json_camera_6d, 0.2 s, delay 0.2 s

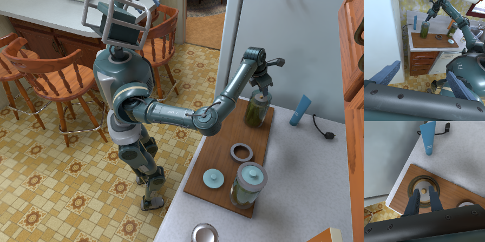R 354 -130 963, 43 51 75, 27 72 -64, 22. L -167 -580 1127, 62 79 4, -67 55 -49, 110. Base. Camera 862, -1 -66 -75
{"right": {"position": [0.354, -0.130, 0.963], "rotation": [0.863, -0.477, -0.168, 0.271, 0.716, -0.643], "gripper": 0.022}, "left": {"position": [-0.167, -0.580, 1.127], "rotation": [0.406, -0.279, -0.870, -0.673, 0.553, -0.491], "gripper": 0.110}, "base": [0.000, 0.000, 0.000]}

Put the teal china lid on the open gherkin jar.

{"right": {"position": [0.304, -0.083, 0.918], "rotation": [0.904, -0.321, -0.284, 0.043, 0.728, -0.685], "gripper": 0.022}, "left": {"position": [-0.168, -0.579, 1.127], "rotation": [0.406, -0.279, -0.870, -0.673, 0.553, -0.491], "gripper": 0.110}, "base": [0.000, 0.000, 0.000]}
